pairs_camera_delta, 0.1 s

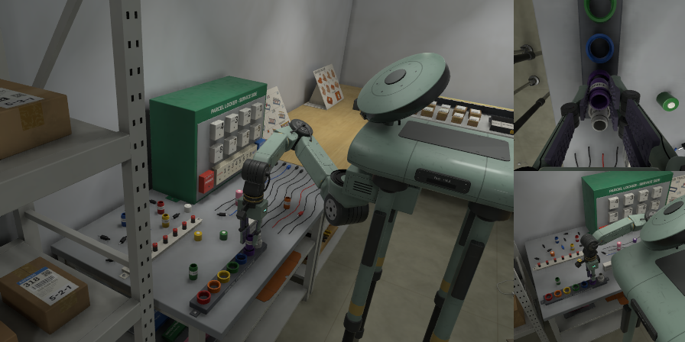R -23 221 1327, -7 90 43, -88 -27 40, 25. Base. Camera 857, 8 -90 -43

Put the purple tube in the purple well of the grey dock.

position x=-1 y=+17 z=+8 rotation rx=+0.0 ry=-0.2 rz=+0.2 grip=-4 | base forward=+0 left=+0 turn_left=+0.0
